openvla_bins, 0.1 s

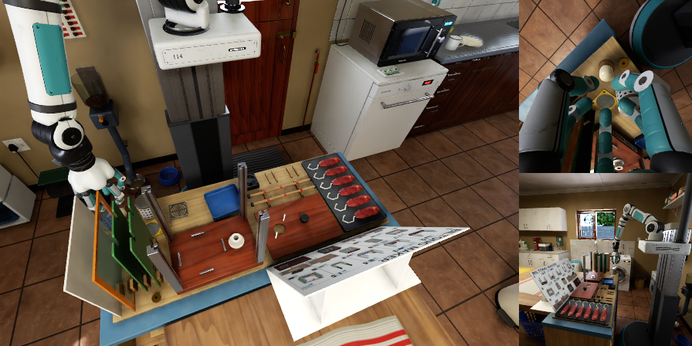R -439 72 726, -4 64 76, 96 -19 20, 38, tips 0 -27 147, 25 -8 146, 16 22 146, -16 22 146, -25 -8 146. Base. Camera 757, 4 -65 -76

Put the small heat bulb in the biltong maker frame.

128 137 140 128 128 128 61 128 128 128 128 128 128 128 128 128 128 128 128 128 128 128 128 128 128
